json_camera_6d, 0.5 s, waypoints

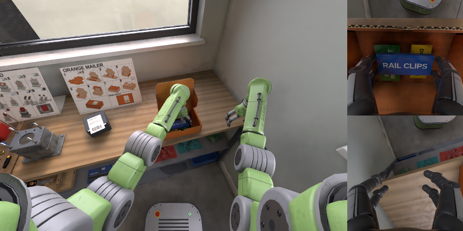R 360 39 756, 0 61 79, -100 -1 1, 80, tips 18 -48 147, 18 48 147, -18 48 146, -18 -49 147. L 29 48 824, 0 61 79, -97 19 -15, 126, tips 18 73 147, 18 -72 147, -18 -73 147, -18 73 147. Base. Head 0 52. Camera 1564, 0 -61 -79
{"right": {"position": [0.360, 0.039, 0.756], "rotation": [-0.013, 0.790, -0.613, -1.000, -0.010, 0.008], "gripper": 0.080, "thumb": [0.018, -0.048, 0.147], "index": [0.018, 0.048, 0.147], "middle": [-0.018, 0.048, 0.146], "ring": [-0.018, -0.049, 0.147]}, "left": {"position": [0.029, 0.048, 0.824], "rotation": [0.246, 0.766, -0.594, -0.969, 0.194, -0.150], "gripper": 0.126, "thumb": [0.018, 0.073, 0.147], "index": [0.018, -0.072, 0.147], "middle": [-0.018, -0.073, 0.147], "ring": [-0.018, 0.073, 0.147]}, "base": [0.000, 0.000, 0.000], "head": [-0.002, 0.906]}

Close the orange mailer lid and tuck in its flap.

{"right": {"position": [0.300, 0.017, 0.761], "rotation": [0.621, 0.720, -0.309, -0.780, 0.527, -0.338], "gripper": 0.084, "thumb": [0.018, -0.050, 0.147], "index": [0.018, 0.050, 0.147], "middle": [-0.018, 0.049, 0.146], "ring": [-0.018, -0.050, 0.147]}, "left": {"position": [0.042, 0.014, 0.730], "rotation": [0.117, 0.906, -0.406, -0.990, 0.074, -0.121], "gripper": 0.122, "thumb": [0.018, 0.067, 0.147], "index": [0.018, -0.067, 0.147], "middle": [-0.018, -0.067, 0.147], "ring": [-0.018, 0.067, 0.147]}, "base": [0.000, 0.000, 0.000], "head": [-0.003, 0.906]}
